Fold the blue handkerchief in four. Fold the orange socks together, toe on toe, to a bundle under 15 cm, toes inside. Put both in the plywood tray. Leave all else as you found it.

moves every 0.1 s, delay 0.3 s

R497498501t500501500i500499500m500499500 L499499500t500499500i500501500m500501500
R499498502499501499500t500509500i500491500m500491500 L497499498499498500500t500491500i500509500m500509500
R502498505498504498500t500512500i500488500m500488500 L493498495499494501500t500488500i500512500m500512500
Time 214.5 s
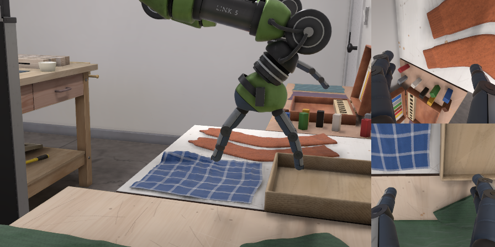C513 R534561441500600500598500480126t500425646i512574647m488574647e471475456 L579550549547588490414548517126t500575645i512426647m488426647e482487569

R508499511495508496500t500511500i500489500m500489500 L487497489498488503500t500489500i500511500m500511500
R513500518493514494500t500510499i500490499m500490499 L482496483496482505500t500489500i500511500m500511500
R516501527491520491500t500511500i500489500m500489500 L478495479495478506500t500489500i500511500m500511500
R516501536490526488500t500511500i500489500m500489500 L476495477495475507500t500489500i500511500m500511500
R511501544490530486500t500512500i500488500m500488500 L476494476495474507500t500489500i500511500m500511500
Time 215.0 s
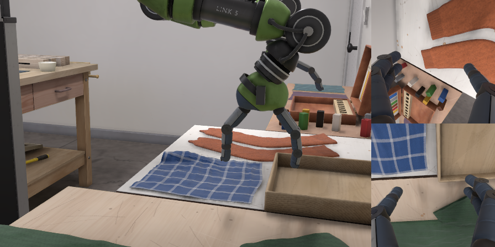C513 R536561443502600496597497475106t500438646i512561647m488561647e471475457 L576550547546589493412546509107t500563646i512439647m488439647e482488568

R503500549492532486500t500511500i500489500m500489500 L475495476494474507500t500489500i500511500m500511500
R493498552495534487500t500511500i500489500m500489500 L475495475494474507500t500489500i500511500m500511500
R482496555499534489500t500512500i500488500m500488500 L475495476494474507500t500489500i500511500m500511500
R471494555502534491500t500512500i500488500m500488500 L476494475494474507500t500489500i500512500m500512500
R462492555505532493500t500504500i500497500m500497500 L476495476494474507500t500489500i500512500m500512500
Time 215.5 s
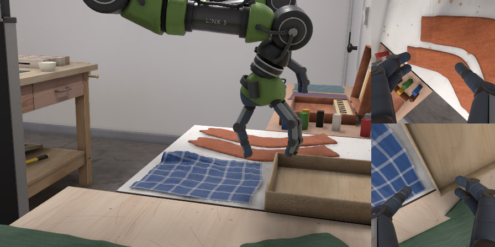C513 R542561458514597479578476442071t500455646i512544647m488544647e464485466 L567548538538592502411537473073t500545646i512456647m488456647e478490565

R455490551506530495500t500506499i500496499m500496499 L475495476494474507500t500495499i500504499m500504499
R451488548508527497500t500505500i500495500m500495500 L475495476494474508500t500496500i500503500m500503500
R448486544509524499500t500505499i500496499m500496499 L475495476494474508500t500495499i500504499m500504499
R447484541510522500500t500511498i500491499m500491499 L476495476494474507500t500489497i500509498m500509498
R446482538510520501500t500502500i500498500m500498500 L476494475494474507500t500497500i500502500m500502500
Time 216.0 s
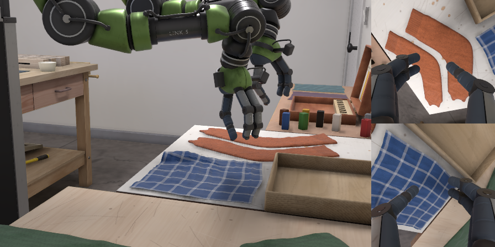C513 R529559481514596475539472413048t500467645i512533646m488533646e443501475 L557546528527596506425525439045t500532646i512469647m488469647e474493563

R445481535510518502500t500507498i500494499m500494499 L476495476494473507500t500502501i500499501m500499501
R443480533511516503500t500496501i500502501m500502501 L475495476495473507500
R443478530511515504500t500496501 L476495476495474507500
R446478526510513505500 L476495477494474507500
R452479522509511505500 L476495477494474507500t500501500
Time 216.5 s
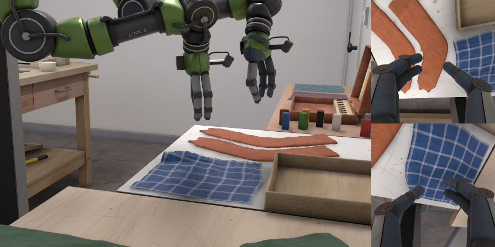C513 R507552498508599485511484402032t500476644i512525646m488525646e422509477 L546544517514599506452512413037t500527645i512473646m488473646e468496562

R462483517508508504500 L478496480495477506500
R473488512506506503500 L483497484496482505500
R484492507 L489498489497489503500
R492496503 L494499495498494502500
hold
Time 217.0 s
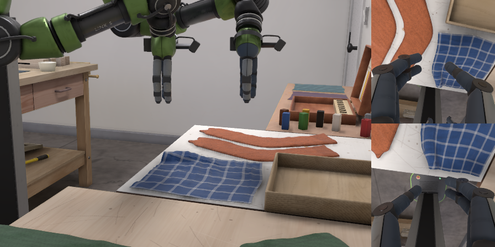C513 R487543509501600498495498400039t500471645i512528647m488528647e405512475 L537542508502600502485502401039t500529646i512473647m488473647e462500562

hold
L499499500
hold
hold
hold
R498499500 L499499501
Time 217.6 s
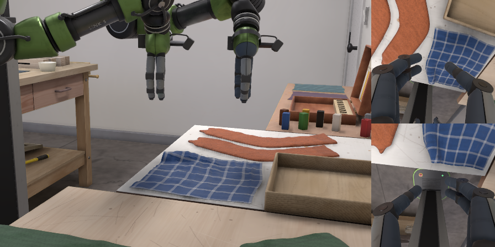C513 R484542510500600500493500400039t500471645i512528647m488528647e402512474 L535542506500600500493500400039t500529646i512473647m488473647e460501562

hold
L498499501
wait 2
L499499500
hold
B501500498
B504498487
B509496470
R500500499 B513494455
